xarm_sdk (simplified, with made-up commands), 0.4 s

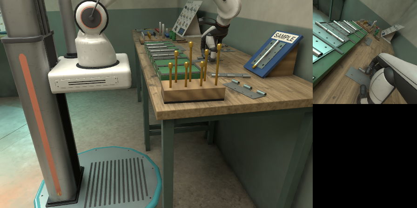R 593 168 817, -3 0 -100, 2 100 0, 25, tips 23 34 155, 24 98 156, 9 61 106, -14 57 94, -31 56 85. Base. Camera 165 -906 1118, 13 89 -43, 99 -16 -2
arm.set_servo_cartesian([592.7, 167.6, 817.4, 180.0, -1.6, 179.0])
arm.set_gripper_position(153)
arm.move_thumb(23.2, 33.9, 154.7)
arm.move_index(23.7, 97.9, 155.6)
arm.move_middle(9.0, 61.4, 105.7)
arm.move_ring(-14.2, 57.1, 93.9)
arm.move_little(-30.5, 55.7, 85.0)
base.move(0.0, 0.0, 0.0)

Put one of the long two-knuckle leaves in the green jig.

arm.set_servo_cartesian([592.8, 166.8, 816.6, 180.2, -1.3, 179.5])
arm.set_gripper_position(113)
arm.move_thumb(24.3, 39.9, 154.7)
arm.move_index(23.9, 94.0, 156.7)
arm.move_middle(9.0, 61.5, 105.9)
arm.move_ring(-14.3, 57.1, 94.2)
arm.move_little(-30.1, 55.3, 84.8)
base.move(-0.1, 0.0, 0.0)
